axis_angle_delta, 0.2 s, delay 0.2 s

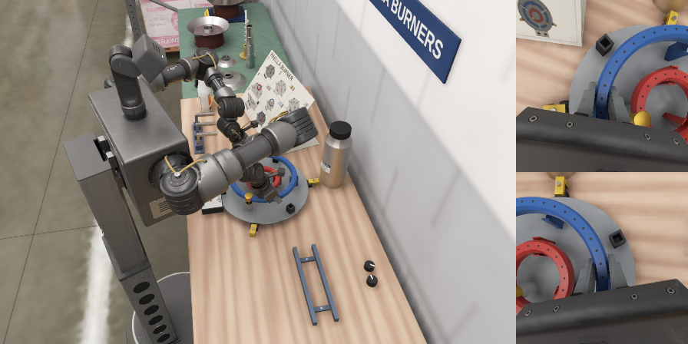R 450 -134 982, 49 -6 -87, -12 -99 0, 22. L 500 111 980, 48 -15 -87, -28 -96 1, 22. Base. Camera -119 -965 2138, 36 61 -71, 86 -52 -1

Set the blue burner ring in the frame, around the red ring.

right position: -0.1 -0.1 -1.4; rotation: 0.29 0.87 -0.40 0.1; gripper: 0.0
left position: 0.1 0.0 -1.4; rotation: 0.75 0.66 0.00 0.4; gripper: 0.0
base: 0.0 0.0 0.0
